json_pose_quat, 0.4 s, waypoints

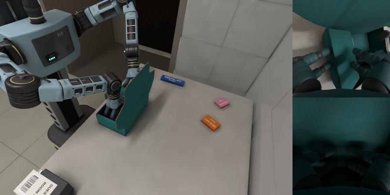R 479 -24 -4, 0 0 -100, 6 -100 0, 24, tips 18 -20 109, 19 20 109, -19 20 109, -19 -19 109. L 521 98 65, 39 -48 -78, -16 -87 46, 46, tips 19 31 117, 19 -31 117, -19 -31 117, -19 30 117. Base. Camera 865 -425 684, -33 61 -72, 86 50 4
{"right": {"position": [0.479, -0.024, -0.004], "rotation": [0.002, -1.000, -0.029, -0.001], "gripper": 0.024, "thumb": [0.018, -0.020, 0.109], "index": [0.019, 0.020, 0.109], "middle": [-0.019, 0.020, 0.109], "ring": [-0.019, -0.019, 0.109]}, "left": {"position": [0.521, 0.098, 0.065], "rotation": [0.251, 0.944, -0.026, 0.215], "gripper": 0.046, "thumb": [0.019, 0.031, 0.117], "index": [0.019, -0.031, 0.117], "middle": [-0.019, -0.031, 0.117], "ring": [-0.019, 0.030, 0.117]}, "base": [0.000, 0.000, 0.000]}

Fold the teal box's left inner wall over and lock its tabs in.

{"right": {"position": [0.479, -0.027, -0.013], "rotation": [0.002, -1.000, -0.029, 0.001], "gripper": 0.030, "thumb": [0.018, -0.022, 0.111], "index": [0.019, 0.025, 0.112], "middle": [-0.019, 0.030, 0.115], "ring": [-0.019, -0.024, 0.113]}, "left": {"position": [0.520, 0.103, 0.042], "rotation": [0.113, 0.972, 0.010, 0.204], "gripper": 0.044, "thumb": [0.019, 0.030, 0.116], "index": [0.019, -0.028, 0.116], "middle": [-0.019, -0.028, 0.117], "ring": [-0.019, 0.028, 0.116]}}
